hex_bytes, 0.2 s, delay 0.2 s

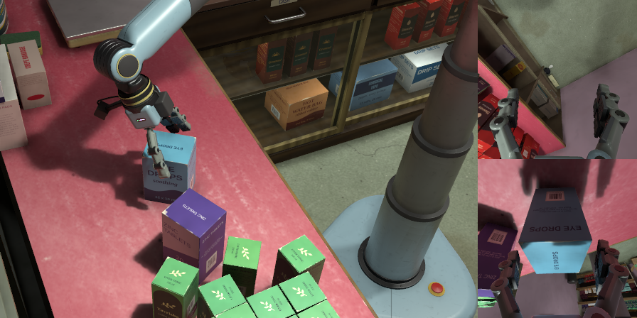R -67 935 888, 42 91 -7, 17 0 99, 104. L 692 784 467, 0 100 0, 99 0 -16, 104. Camera 1047, 5 73 68, 100 -6 0

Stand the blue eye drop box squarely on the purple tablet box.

8007FF8008008008004EE800801800800800800000
